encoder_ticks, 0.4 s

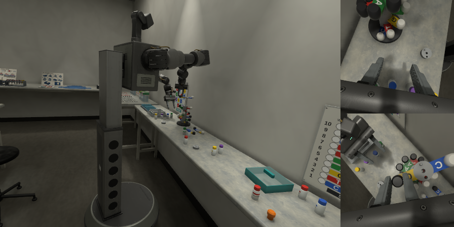R joints 99 -3 -101 87 -61 -7 -49, 544 110 278, 26 32 -91, 77 -64 0, 24. L joints 80 42 -103 82 -50 22 -144, 550 240 135, -6 -54 -84, -99 11 -1, 58. Torso joints 843. Base. Camera -413 -1085 467, 57 79 -24, 82 -56 9
3170,2013,902,3043,1358,1972,1486,24,2956,2530,876,2984,1476,2298,413,58,843,0,0,2048

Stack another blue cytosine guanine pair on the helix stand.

3162,2013,897,3044,1363,1963,1484,14,2956,2530,876,2984,1476,2298,414,58,843,0,0,2048
